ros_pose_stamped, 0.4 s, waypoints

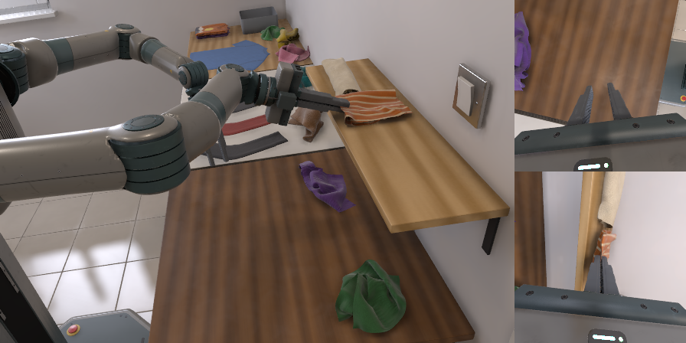R 874 41 1095, 94 0 -34, 34 0 94, 2. L 555 263 861, 12 -35 -93, -94 -34 0, 33. Base. Camera 643 -810 1528, 2 83 -56, 99 -10 -11
right_pose: {position: {x: 0.8739, y: 0.0405, z: 1.0949}, orientation: {x: 0.579, y: 0.580, z: 0.406, w: 0.404}}
right_gripper: {position: 0.0023}
left_pose: {position: {x: 0.5555, y: 0.2629, z: 0.8610}, orientation: {x: 0.803, y: -0.566, z: 0.153, w: 0.109}}
left_gripper: {position: 0.0327}
base: {forward: 0.0000, left: 0.0000, turn_left: 0.000}

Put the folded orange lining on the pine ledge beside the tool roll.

right_pose: {position: {x: 0.8701, y: 0.0396, z: 1.0906}, orientation: {x: 0.579, y: 0.580, z: 0.406, w: 0.405}}
right_gripper: {position: 0.0006}
left_pose: {position: {x: 0.5555, y: 0.2630, z: 0.8609}, orientation: {x: 0.803, y: -0.566, z: 0.153, w: 0.109}}
base: {forward: 0.0001, left: 0.0000, turn_left: 0.000}
